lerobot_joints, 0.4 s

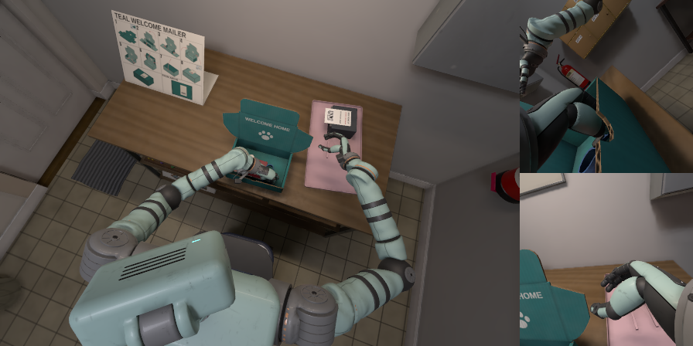R joints 34 60 -28 101 72 -40 83, 579 -228 1010, 24 78 -57, 96 -30 -1, 32, tips 12 17 104, 18 62 105, 4 62 106. L joints 41 12 -40 74 95 -66 -41, 443 -82 820, 0 -32 -95, 1 95 -32, 0, tips 12 -32 105, 19 -42 106, 2 -38 105. Torso joints 282. Base. Camera 140 -92 1797, 31 7 -95, 26 -97 1
{"right_j1.pos": 34.2, "right_j2.pos": 60.1, "right_j3.pos": -27.7, "right_j4.pos": 101.1, "right_j5.pos": 72.0, "right_j6.pos": -40.3, "right_j7.pos": 83.2, "right_grip.pos": 40, "right_thumb_x.pos": 12.3, "right_thumb_y.pos": 17.2, "right_thumb_z.pos": 104.5, "right_index_x.pos": 17.8, "right_index_y.pos": 61.8, "right_index_z.pos": 105.4, "right_middle_x.pos": 3.5, "right_middle_y.pos": 61.6, "right_middle_z.pos": 105.5, "left_j1.pos": 40.5, "left_j2.pos": 12.2, "left_j3.pos": -40.4, "left_j4.pos": 73.9, "left_j5.pos": 95.2, "left_j6.pos": -65.6, "left_j7.pos": -41.5, "left_grip.pos": 0, "left_thumb_x.pos": 12.4, "left_thumb_y.pos": -32.2, "left_thumb_z.pos": 104.7, "left_index_x.pos": 18.5, "left_index_y.pos": -42.1, "left_index_z.pos": 105.5, "left_middle_x.pos": 2.4, "left_middle_y.pos": -38.3, "left_middle_z.pos": 105.5, "t1.pos": 282.3, "forward.pos": 0.0, "left.pos": 0.0, "turn_left.pos": 0.0}

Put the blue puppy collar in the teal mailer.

{"right_j1.pos": 34.2, "right_j2.pos": 60.1, "right_j3.pos": -27.7, "right_j4.pos": 101.0, "right_j5.pos": 72.0, "right_j6.pos": -40.3, "right_j7.pos": 83.2, "right_grip.pos": 40, "right_thumb_x.pos": 12.4, "right_thumb_y.pos": 16.9, "right_thumb_z.pos": 104.5, "right_index_x.pos": 17.8, "right_index_y.pos": 61.8, "right_index_z.pos": 105.4, "right_middle_x.pos": 3.6, "right_middle_y.pos": 61.6, "right_middle_z.pos": 105.5, "left_j1.pos": 42.0, "left_j2.pos": 12.0, "left_j3.pos": -39.7, "left_j4.pos": 71.9, "left_j5.pos": 96.5, "left_j6.pos": -66.3, "left_j7.pos": -42.3, "left_grip.pos": 0, "left_thumb_x.pos": 13.4, "left_thumb_y.pos": -44.4, "left_thumb_z.pos": 100.4, "left_index_x.pos": 17.0, "left_index_y.pos": -33.2, "left_index_z.pos": 102.1, "left_middle_x.pos": 3.4, "left_middle_y.pos": -34.2, "left_middle_z.pos": 103.4, "t1.pos": 282.3, "forward.pos": 0.0, "left.pos": -0.1, "turn_left.pos": 0.0}
